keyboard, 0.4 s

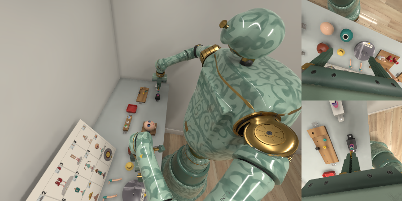R 100 703 880, 0 100 0, 99 0 -15, 3. L -10 670 251, 1 100 0, -1 0 -100, 110. Base. Camera 1675, 4 70 72, 100 -5 0

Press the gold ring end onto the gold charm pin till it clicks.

R> r8 x3
